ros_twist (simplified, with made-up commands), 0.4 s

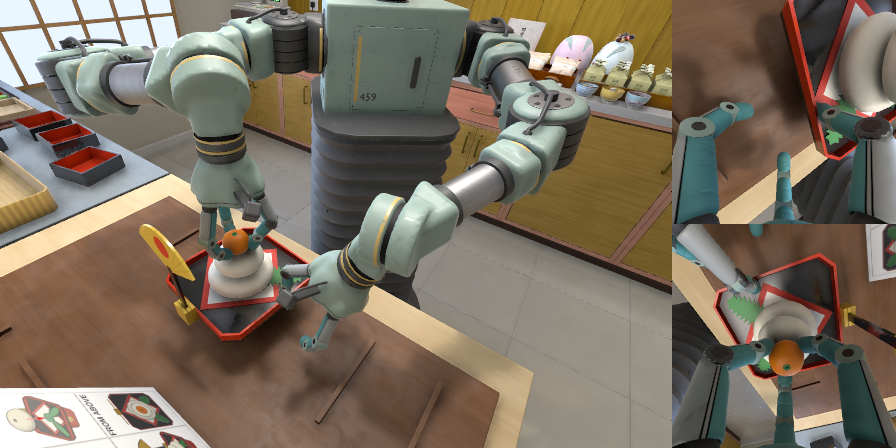R 426 -285 162, 2 0 -100, -4 -100 0, 32, tips 0 -21 144, 21 13 145, -22 15 145. L 490 -178 69, -24 -40 -88, -46 -76 47, 78, tips 0 47 147, 41 -23 146, -41 -24 146. Base. Camera 816 -183 515, -77 10 -63, 8 100 5

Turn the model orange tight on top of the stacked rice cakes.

right_twist: {linear: {x: 0.000, y: 0.000, z: 0.000}, angular: {x: 0.00, y: 0.00, z: 0.00}}
right_gripper: {position: 0.018}
right_thumb: {thumb_x: 0.000, thumb_y: 0.000, thumb_z: 0.000}
right_index: {index_x: 0.000, index_y: 0.000, index_z: 0.000}
right_middle: {middle_x: 0.000, middle_y: 0.000, middle_z: 0.000}
left_twist: {linear: {x: 0.015, y: -0.015, z: 0.000}, angular: {x: -0.01, y: 0.01, z: -0.01}}
left_gripper: {position: 0.079}
left_thumb: {thumb_x: 0.000, thumb_y: 0.000, thumb_z: 0.000}
left_index: {index_x: 0.000, index_y: 0.000, index_z: 0.000}
left_middle: {middle_x: 0.000, middle_y: 0.000, middle_z: 0.000}
cmd_vel: {linear: {x: 0.000, y: 0.000}, angular: {z: 0.000}}
